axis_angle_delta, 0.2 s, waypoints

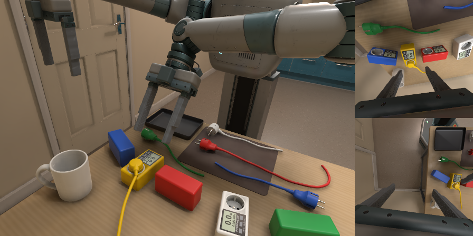R 662 -291 249, 0 0 -100, 0 100 0, 128. L 619 7 135, 57 3 -82, -4 100 1, 78. Camera 956 313 434, -72 -50 -49, -59 80 5

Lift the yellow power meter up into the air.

right position: 0.0 0.1 0.1; rotation: -0.61 -0.79 -0.10 0.1
left position: 0.7 -1.6 -3.6; rotation: -0.05 -1.00 -0.06 2.7
